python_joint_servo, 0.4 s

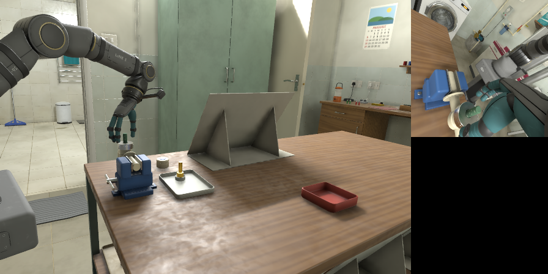R joints -19 43 -5 66 -2 108 171, 454 90 140, -1 0 -100, -92 -39 1, 60, tips 13 3 105, 20 75 106, 5 75 106. Torso joints 470. Base. Camera 92 -649 350, 66 71 -25, 74 -68 4
arm.servo_j([-0.335, 0.753, -0.089, 1.157, -0.028, 1.883, 2.991])
arm.gripper.move(0.060)
arm.move_thumb(0.013, 0.003, 0.105)
arm.move_index(0.020, 0.075, 0.106)
arm.move_middle(0.005, 0.075, 0.106)
torso.move(0.470)
base.move(0.000, 0.000, 0.000)

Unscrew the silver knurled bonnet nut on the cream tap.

arm.servo_j([-0.609, 0.914, -0.716, 1.155, 0.503, 1.910, 3.021])
arm.move_index(0.020, 0.076, 0.106)
arm.move_middle(0.005, 0.076, 0.106)
